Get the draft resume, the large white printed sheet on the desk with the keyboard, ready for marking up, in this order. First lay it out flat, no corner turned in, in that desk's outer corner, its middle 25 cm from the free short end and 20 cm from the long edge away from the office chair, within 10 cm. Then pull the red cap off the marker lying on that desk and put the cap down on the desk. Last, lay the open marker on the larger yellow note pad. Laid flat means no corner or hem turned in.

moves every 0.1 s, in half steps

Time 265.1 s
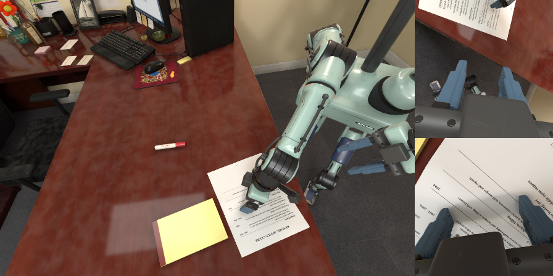C553 R515663313476597508533500594094e569584367 L572618316445580524466452581047e660541342

R491456505499498502494
R467442527500494509500
R438446552503488514492 L497500501
R406468577504484521500 L484500513506500502500
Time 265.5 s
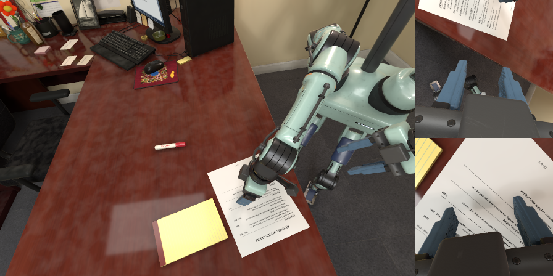C553 R510655316473596508530501595080e569577370 L572618316445580524466452581047e660541342

R386484592504480526492 L461502525513500506500
R375496603503478528500 L434502541520502509500
R372500606504476530493 L413502556528502510500
R371500608504476530500 L394500568534500512500
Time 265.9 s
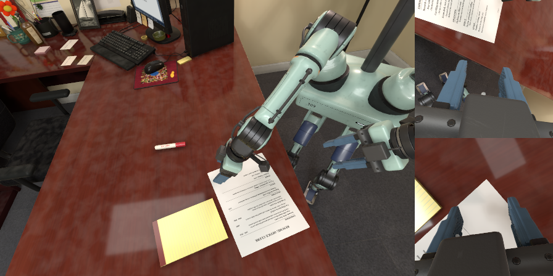C553 R490653332457590505518503598065e565569376 L563618321442575533469443576047e655544339

R372500606504476530492 L383500574538500514500
R372498606504476530500 L378500576539500517500
R374498605504476530493 L378500576540500517500
R380498601504478530500 L387500571537500516500
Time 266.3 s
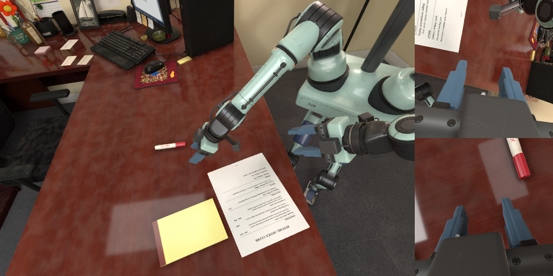C553 R471653348443582501505502600050e558567382 L545618333437563546474427563047e642551334

R390498592503480528500 L400500561533498514500
R412498573502484520500 L421498547526498511500
R436498553502488516500 L444500535518498508500
R463498530 L468500519510500507500
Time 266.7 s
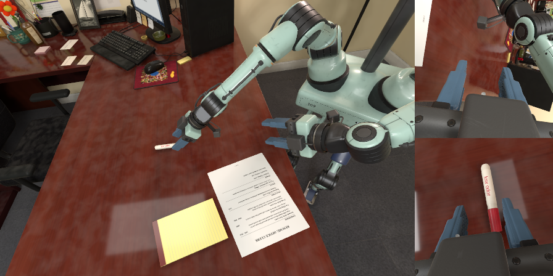C553 R451653364432573494492500600050e551568387 L528618343433548557480414548047e632559331

R484498513500496504497
R496500505
L500500500
hold
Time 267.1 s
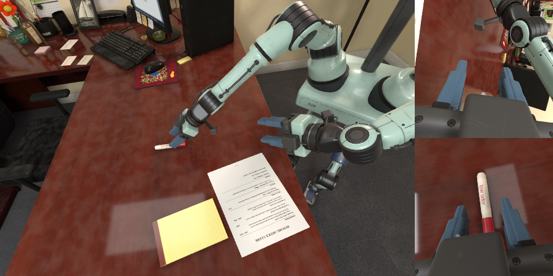C553 R449653365430571493491500600047e549569388 L526618344432545558481413546047e631560330

hold
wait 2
R487510499500502500497
R475522498500502500495
R466532498
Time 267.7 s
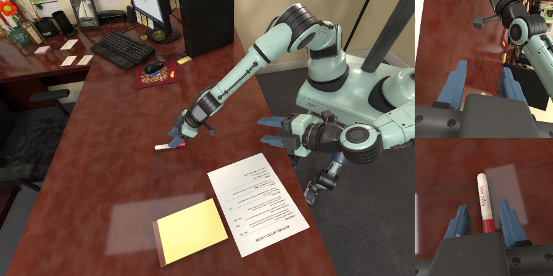C553 R448654365430571494491500600042e548571388 L526618344432545558481413546047e631560330

R464536498
R464534498
R468530497
R479520498
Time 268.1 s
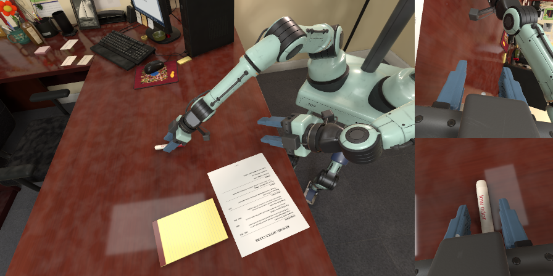C553 R442659365430571494492500600042e543578388 L526618344432545558481413546047e631560330

R489510500499500502497
hold
hold
hold
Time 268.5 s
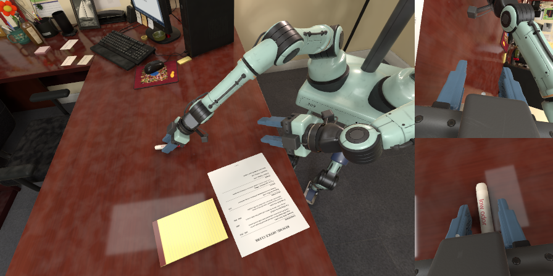C553 R440661365430571494492500600039e542579388 L526618344432545558481413546047e631560330

hold
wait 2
R500500500500500500461
hold
hold
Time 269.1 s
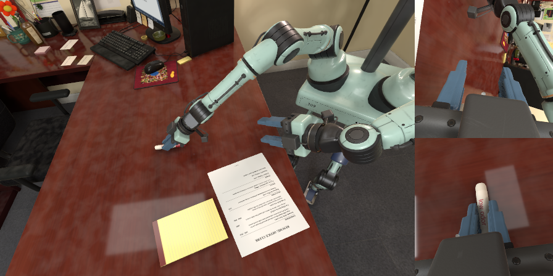C553 R440661365430571494492500600015e542579388 L526618344432545558481413546047e631560330

hold
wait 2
R501476498 L488504508
R504454500496498498500 L475508518
R515434500486496496500 L456514531
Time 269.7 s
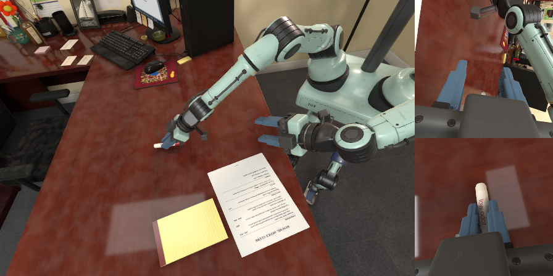C553 R441658364430571493491501600015e542577389 L524619345432545558481413546047e630561330

R532434501473492493500 L444516539500500500496
R548446501459488489500 L434522548
R558458501449486487500 L428524550
R559466499449484487500 L431522549500498500500e440530528
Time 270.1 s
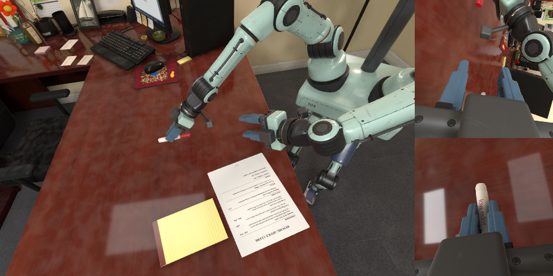C553 R447649365435572475487521597015e541563404 L514622352432545558481413546043e621566332

R556466496450484489500 L440520544
R552466496455486489500 L447516538
R549466497456486490500e482488627 L453516534500500500497
R548466499456486490500 L459514530
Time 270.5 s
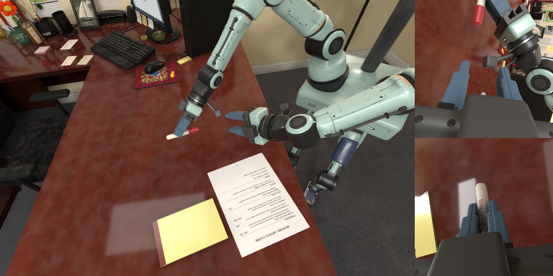C553 R457643365443565449481550585015e537558427 L503625360432545558481413546040e613570337

R551468498454486491500e492500603 L465516526
R554466501452486490500e499502589 L468516523
R561464500448484489500 L468516523
R562464503449484487500 L466518524
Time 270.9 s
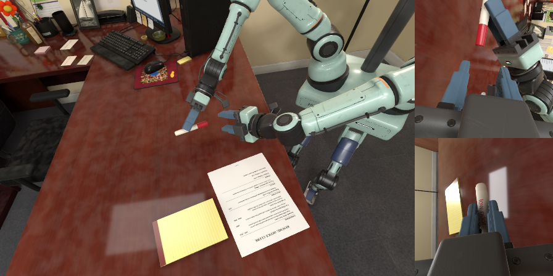C553 R467637365451551429478572566015e537557442 L498628364432545558481413546040e607575340

R555470504455486487500 L466518529
R540478504467490490500 L466520529
R522488501481494494500 L467522527
L468522528
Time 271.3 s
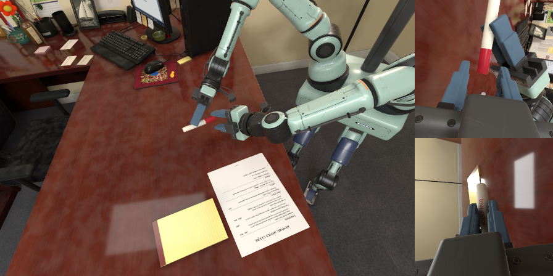C553 R473633365458539418479584551015e538557448 L492632369432545558481413546040e602579344

R502500501 L472520525
L478514521
L486510512
hold
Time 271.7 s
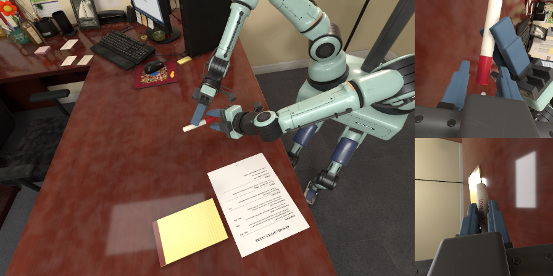C553 R473634365458539418479584550015e537557448 L488634372432545558481413546040e599583347

L498502499
hold
hold
L500500500500500500460
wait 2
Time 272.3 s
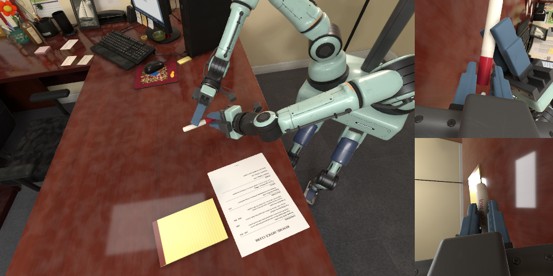C553 R473634365458539418479584550015e537558448 L488634372432545558481413546017e598584347

L500500500
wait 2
L504500502
L509500504
L517500507
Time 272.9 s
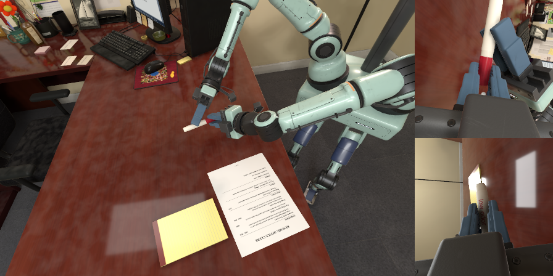C553 R474634365459539418479584550015e537557448 L488634372432545557481413546016e599583347

L526500511500500500500
L536500518
L539498515
L540498517
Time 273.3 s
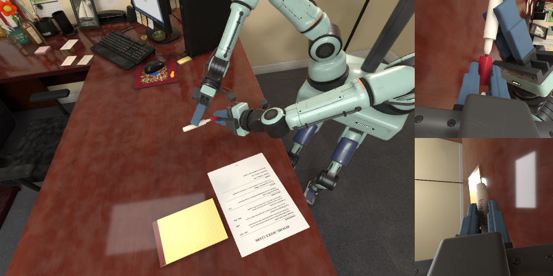C553 R473634365458539418479584550015e537558448 L494634375432545557481413546016e603579344

L538500514
L526500511
hold
hold
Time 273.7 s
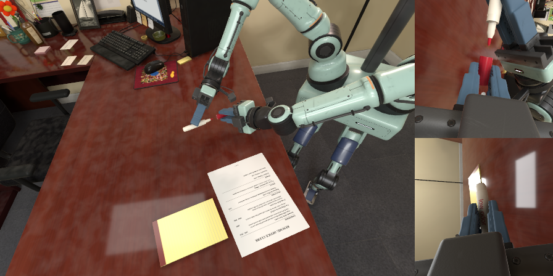C553 R473634365458539418479584550015e537558448 L498634376432545557481413546016e606575341

hold
L502508501491500496500
L505518504480500491500
L508530506465500485500
L512540507454500480500
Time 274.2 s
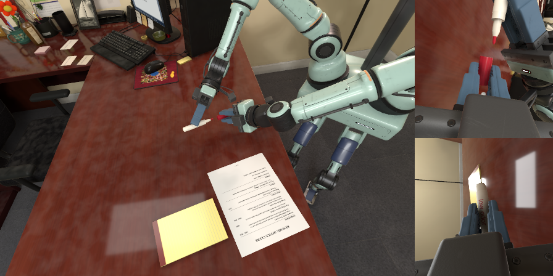C553 R473634365458539418479584550015e537557448 L499637377434554553477419554016e605573345

L515546506446500479500
L515548506440500476500
L515548505437500475500
L515546505437500475500
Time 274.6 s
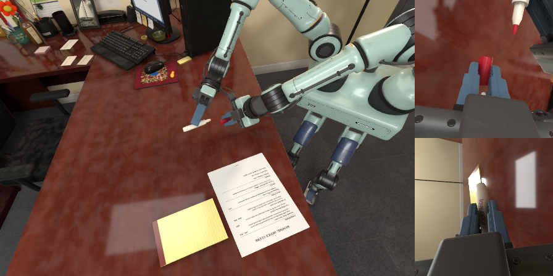C553 R473634365458539418479584550015e537558448 L502645378443576532468444577016e601566363

L516546503437500475500
L517544501437498475500
L515540500442498477500
L513536506448500480500
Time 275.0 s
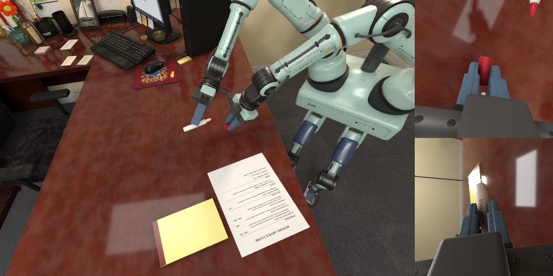C553 R473634366461539417477584549015e537558449 L504652377455589503462478590016e597567385

L509538510459502484500
R498494490501510498500 L508544512467502486500
L505548513476500490500
R495490487 L503548514
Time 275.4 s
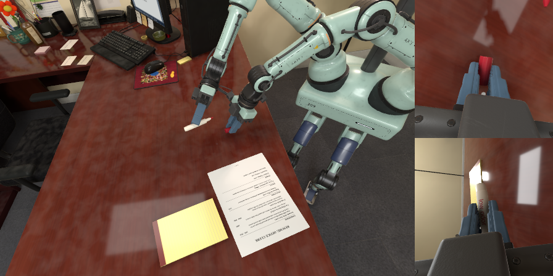C553 R474635367463536414475585547015e536560450 L505657377460591490461493592016e596571393

L503538514
hold
hold
hold
